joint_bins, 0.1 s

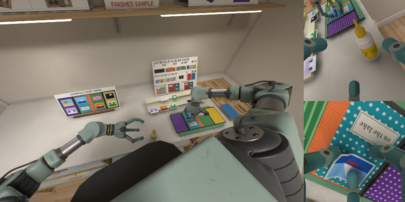R joints 40 79 -72 103 96 -80 -25, 314 -492 28, -11 -3 -99, 26 96 -6, 39, tips 0 -29 145, 27 16 146, -20 9 142. L joints 48 26 -79 96 126 -49 35, 360 -106 119, -28 -88 -38, -96 28 6, 86, tips 0 51 146, 44 -25 147, -45 -26 147. Torso joints 492. Base. Head -29 49. Camera 94 -39 685, 58 -31 -75, -48 -88 0

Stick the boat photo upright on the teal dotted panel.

128 128 128 128 128 128 128 121 128 127 127 128 128 128 126 129 128 128 128 128 128 128 128 128 155 128 128 128 128 128 128 128 128 128 128 128 128 128 128 128
